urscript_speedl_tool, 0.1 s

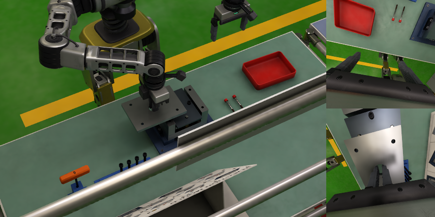R -5 1294 986, 0 100 0, 46 0 -89, 10. L 251 1244 1280, 0 100 0, -88 0 -47, 110. Base. Camera 2374, 2 80 60, 100 -2 0

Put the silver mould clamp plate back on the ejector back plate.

speedl(in_tool([0.193, 0.013, 0.010, 0.00, 0.00, 0.00]), a=5) # right
rq_move(225) # right
speedl(in_tool([0.000, 0.000, 0.000, 0.00, 0.00, 0.00]), a=5) # left
rq_move(0) # left
set_base([0.000, 0.000, 0.00])
